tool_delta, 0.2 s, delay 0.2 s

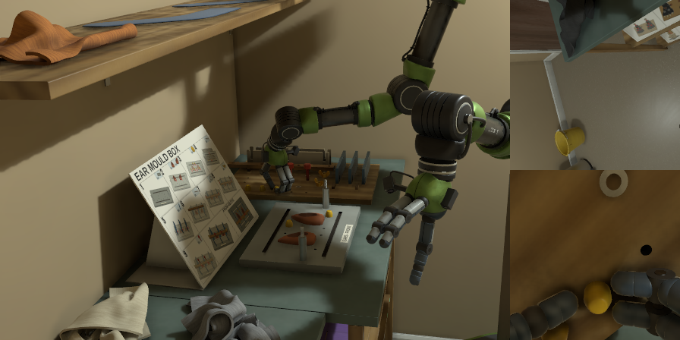R 31 673 1819, -1 100 0, 58 0 -81, 22, tips 0 -20 129, 12 19 131, -12 19 131. L 203 456 908, -52 69 -50, 49 72 48, 126, tips 0 75 145, 12 -74 147, -12 -74 147. Base. Camera 690, -2 31 95, 100 5 0

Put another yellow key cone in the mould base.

R500500501500500500484t500507500i500491500m500493499 L500500500 B500500500
